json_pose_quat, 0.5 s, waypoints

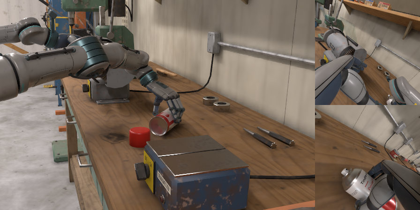R 692 -59 918, 1 -8 -100, 48 -87 8, 63, tips 15 5 122, 21 82 123, 4 83 123, -13 83 120, -28 89 104. L 532 171 1129, 59 -66 -45, -74 -67 0, 93, tips 15 10 122, 21 -103 119, 4 -105 123, -13 -106 119, -28 -101 98. Camera -51 -987 1285, 58 77 -26, 80 -60 1
{"right": {"position": [0.692, -0.059, 0.918], "rotation": [0.040, 0.968, 0.249, -0.005], "gripper": 0.063, "thumb": [0.015, 0.005, 0.122], "index": [0.021, 0.082, 0.123], "middle": [0.004, 0.083, 0.123], "ring": [-0.013, 0.083, 0.120], "little": [-0.028, 0.089, 0.104]}, "left": {"position": [0.532, 0.171, 1.129], "rotation": [0.215, 0.779, -0.346, 0.477], "gripper": 0.093, "thumb": [0.015, 0.010, 0.122], "index": [0.021, -0.103, 0.119], "middle": [0.004, -0.105, 0.123], "ring": [-0.013, -0.106, 0.119], "little": [-0.028, -0.101, 0.098]}}

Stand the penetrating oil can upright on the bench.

{"right": {"position": [0.692, -0.058, 0.919], "rotation": [0.040, 0.968, 0.248, -0.004], "gripper": 0.045, "thumb": [0.018, 0.046, 0.113], "index": [0.020, 0.061, 0.121], "middle": [0.004, 0.074, 0.121], "ring": [-0.013, 0.078, 0.120], "little": [-0.028, 0.081, 0.106]}, "left": {"position": [0.532, 0.172, 1.128], "ring": [-0.012, -0.106, 0.119]}}
